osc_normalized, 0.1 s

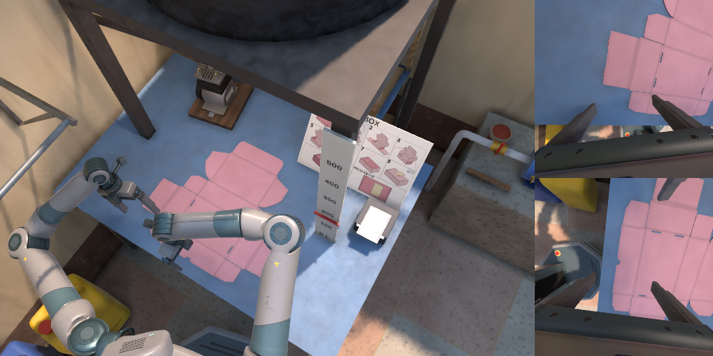R 432 121 114, 6 -2 -100, 97 -25 7, 128. L 529 360 78, -5 -26 -96, 9 -96 26, 128. Base. Camera 104 -349 1548, 41 19 -89, 29 -96 -7

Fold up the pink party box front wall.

[0.000, 0.000, 0.000, 0.000, 0.000, 0.000, -1.00, 0.059, -0.134, 0.007, 0.020, -0.012, -0.054, -1.00, 0.000, 0.000, 0.000]
